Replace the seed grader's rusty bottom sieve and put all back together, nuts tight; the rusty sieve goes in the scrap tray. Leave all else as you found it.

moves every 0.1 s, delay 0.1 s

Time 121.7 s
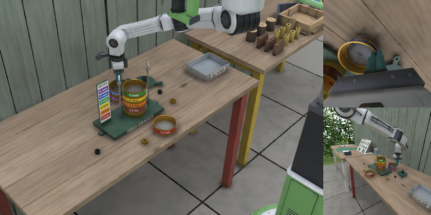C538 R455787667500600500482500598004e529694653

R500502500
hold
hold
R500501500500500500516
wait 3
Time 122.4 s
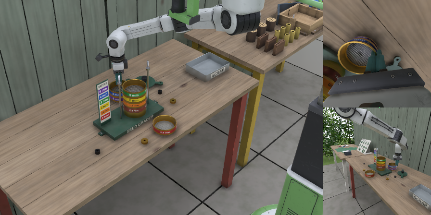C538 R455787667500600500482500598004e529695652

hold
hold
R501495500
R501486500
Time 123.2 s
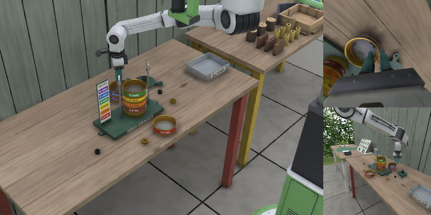C538 R456779665500600500481500598020e532690656

R514464471500495500500e520484515
R517465466500494499500
R518468463500493499500
R518471462499493500500
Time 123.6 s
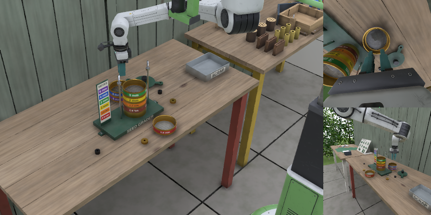C538 R462764653500600501474499596020e541683663

R518478463499494500500
R516486466499494499500
R513495472500494499500
R509504479500495500500
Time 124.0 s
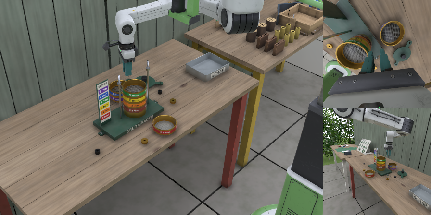C538 R469754638500600500464500593020e545678666

R505512487499496500500
R502517495499496499500
R500517500
R500513500500499500500
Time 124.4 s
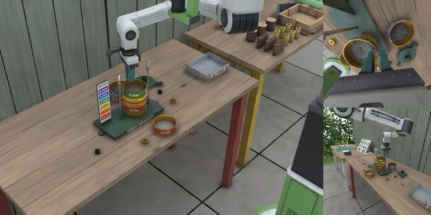C538 R472759632500600500458500591020e545680665

R500507500500500501480
R500503500
R500501500
hold
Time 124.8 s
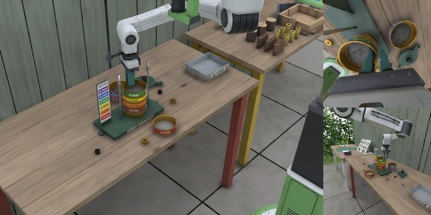C538 R472763632500600500457500590020e545683665

hold
hold
hold
hold
R500494500
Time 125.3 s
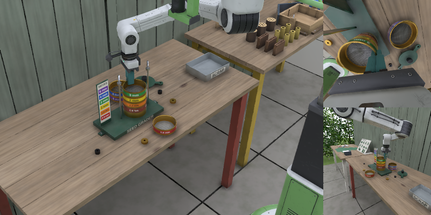C538 R472763632500600500457500590004e545683665

R500488501
R498483504500502500500
R496482510500503499500
R491485520500504499500
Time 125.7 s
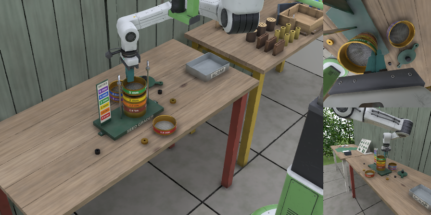C538 R472758633499600500458500591004e545680666

R486489529500506500500
R482495535500507500500e495501498
R480501539500507500500
R480508539500506500500
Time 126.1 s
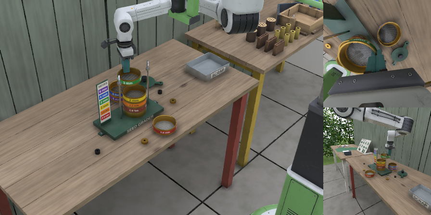C538 R466754644500600500466500594004e544678666

R482514536500506501500
R486521530500506501500
R489527525500506501500
R492532518501505500500
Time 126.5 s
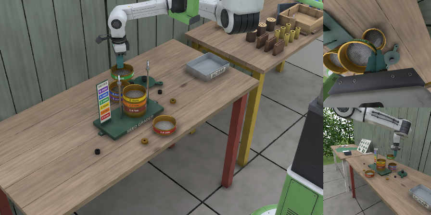C538 R458760660500600499475501597004e538681663

R494532513501504500500
R497528508
R499523504500502500500
R499517501
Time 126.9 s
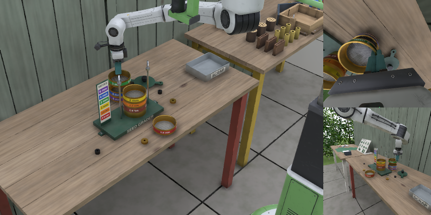C538 R455773666500600500481500598004e533688658

R500512500
R501507500
R500505500
R500504500
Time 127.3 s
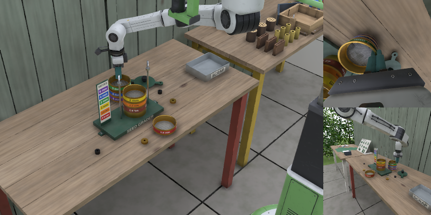C538 R455779667500600500482500598004e531691656

R500502499
hold
R501501499500500500500
hold
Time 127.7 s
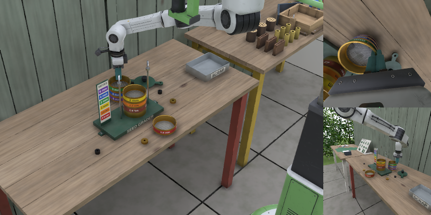C538 R455780667500600500482500598004e531691655

hold
R500499500
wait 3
R500500500500500500516
hold
hold
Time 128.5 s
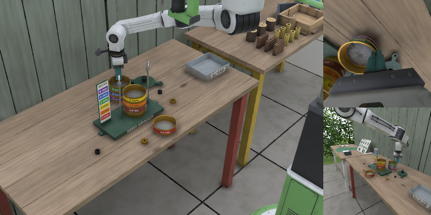C538 R455780667500600500482500598004e531691655

hold
hold
hold
R500499500
R500492500
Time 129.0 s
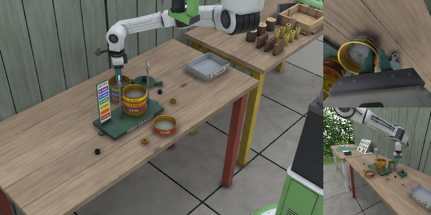C538 R455780667500600500482500598020e531691655

R501483499
R503477495500499500500
R505474490500497500500
R509474480500495500500
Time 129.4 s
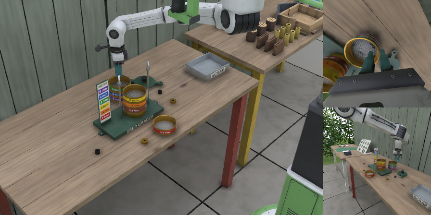C538 R456773665500600500481500598020e533688658

R515475470500494500500
R520479460500493500500
R522482455500493500500
R522487454499493499500
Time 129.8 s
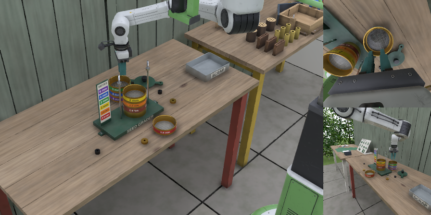C538 R463763651499600501472499596020e541682663

R521492457499493499500
R517500464499493499500
R513508473499493499500
R507516485500495500500
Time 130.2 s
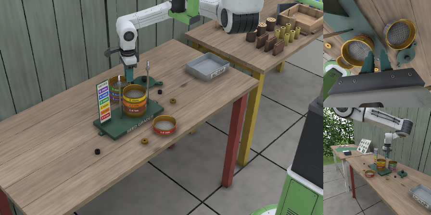C538 R471761634500600500462500592020e545681665

R501521495500496500500e500515495
R499518499
R500511500500499500480
R500505501
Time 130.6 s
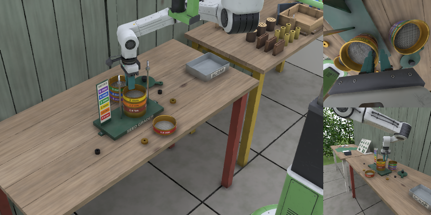C538 R472768632500600500457500590020e544686663

R500503501
hold
hold
hold
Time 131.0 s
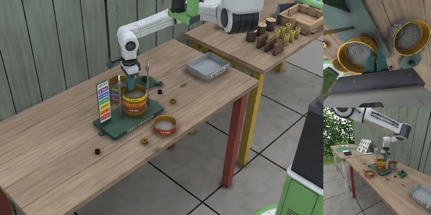C538 R472770632500600500457500590006e544686663

hold
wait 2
R500494499
R500488500
R499484504500502500500
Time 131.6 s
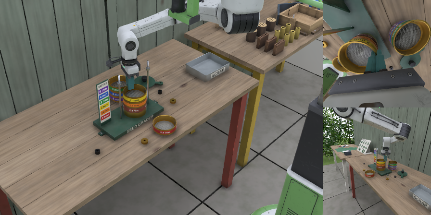C538 R472769632500600500457500590004e544686663

R497484509499504500500
R493487517499505500500
R489492525500506500500
R485497531500506500500
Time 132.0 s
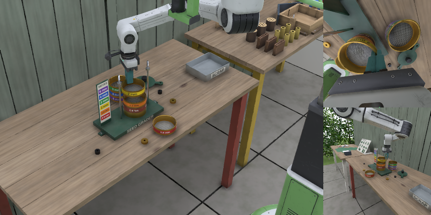C538 R470763636500600500462500592004e545683665

R483500535500507500500
R482503537500507500500
R481506537500507500500
R482509535500507500500
